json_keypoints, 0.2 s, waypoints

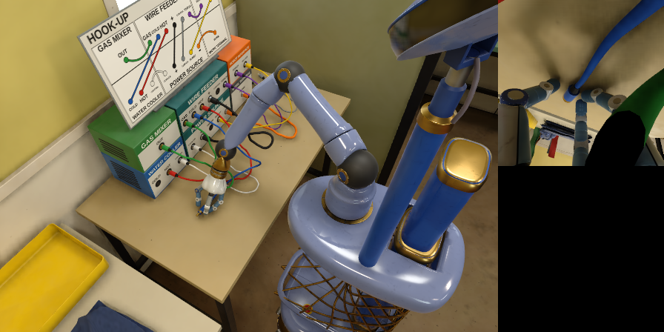R 510 172 815, 8 52 -85, -99 15 -1, 26, tips 0 -43 147, 7 5 145, -10 6 147. Base. Camera -34 684 1911, 36 -54 -76, -85 -52 -4
{"arm": {"points": [499.5, 110.5, 917.8, 532.5, 168.8, 815.6, 486.5, 175.8, 815.3], "thumb": [0.0, -42.9, 146.8], "index": [7.2, 4.9, 144.8], "middle": [-10.2, 6.4, 147.0]}, "base": [0.0, 0.0, 0.000]}

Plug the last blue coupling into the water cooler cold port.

{"arm": {"points": [499.6, 111.0, 917.8, 533.4, 169.2, 815.6, 485.9, 176.4, 815.3], "thumb": [0.0, -38.0, 146.8], "index": [12.2, 6.7, 148.0], "middle": [-7.7, 4.9, 146.5]}, "base": [0.2, -0.1, 0.000]}
